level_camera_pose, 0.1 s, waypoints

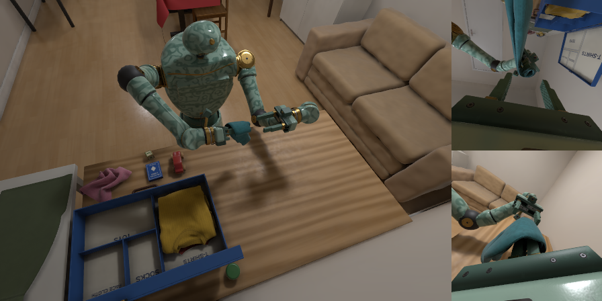R 88 617 501, 95 8 30, 26 -72 -65, 4. L 170 617 531, -95 1 -31, 30 -8 -95, 59. Base. Camera 1677, 3 84 54, 100 -4 0
R522654375595508530526428435004 L542654383405501469530492405059 B500500500

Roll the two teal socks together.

R522654375595508530526428435000 L543654383405501470530492405059
